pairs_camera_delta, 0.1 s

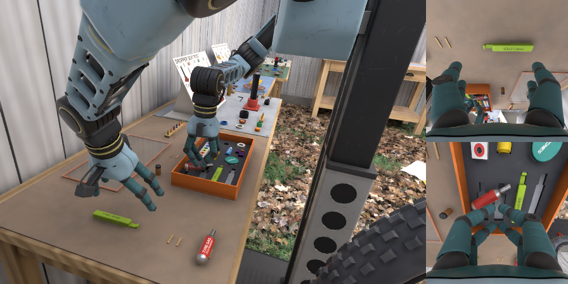R -33 50 733, -8 90 42, 97 17 -16, 3, tips 19 -10 131, 19 10 131, -19 9 131, -19 -9 131. L -182 104 551, 2 70 71, -96 -19 21, 112, tips 19 66 131, 19 -66 131, -19 -66 131, -19 66 131. Base. Camera 422, 8 -90 -42

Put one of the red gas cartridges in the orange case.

R: position x=-3 y=-6 z=+5 rotation rx=-1.2 ry=+13.6 rz=+6.2 grip=+28 thumb thumb_x=+0 thumb_y=-14 thumb_z=+0 index index_x=+0 index_y=+14 index_z=+0 middle middle_x=+0 middle_y=+15 middle_z=+0 ring ring_x=+0 ring_y=-15 ring_z=+0 | L: position x=-21 y=+19 z=+17 rotation rx=+0.0 ry=+0.0 rz=+0.1 thumb thumb_x=+0 thumb_y=+0 thumb_z=+0 index index_x=+0 index_y=+1 index_z=+0 middle middle_x=+0 middle_y=+1 middle_z=+0 ring ring_x=+0 ring_y=+0 ring_z=+0 | base forward=+0 left=+0 turn_left=+0.0
